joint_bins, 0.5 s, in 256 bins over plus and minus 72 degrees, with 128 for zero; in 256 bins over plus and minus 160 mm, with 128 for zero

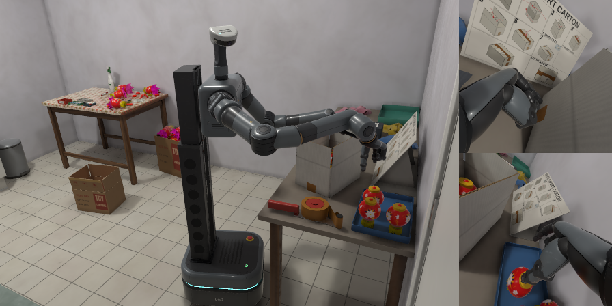R joints 50 63 -40 84 89 -60 -20, 682 -283 203, 3 2 -100, 72 69 4, 51, tips 17 0 124, 28 92 125, 6 43 74, -13 40 67. L joints 29 17 -4 75 70 -67 25, 662 103 95, -21 -88 -43, -97 12 23, 0, tips 23 -44 81, 24 -47 124, 6 -44 75, -13 -41 67. Torso joints 635. Base. Camera 325 -1570 820, -15 90 -40, 99 14 -5

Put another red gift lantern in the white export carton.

128 122 128 109 129 130 119 136 128 128 128 128 128 128 128 128 128 128 128 128 128 128 128 128 128 128 128 0 128 128 128 128 128 128 128 128 128 128 128 128 128 128 128 128
